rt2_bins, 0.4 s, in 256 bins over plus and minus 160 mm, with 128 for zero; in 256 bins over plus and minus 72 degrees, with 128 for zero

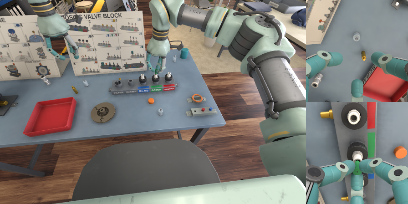R 582 -73 114, 0 7 -100, -83 56 4, 8, tips 0 -12 146, 11 6 146, -10 6 146. L 627 298 187, 0 0 -100, -47 -88 0, 45, tips 0 31 147, 26 -16 146, -26 -15 147. Base. Head -6 52. Camera 102 -7 487, 61 -6 -79, -10 -99 0

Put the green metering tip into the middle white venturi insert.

0 128 128 122 128 128 128 255 128 128 128 128 128 128 128 128 128 128 128 128 128 128 128 175 128 128 128 128 128 128 128 128 128 128 128 128 128 128
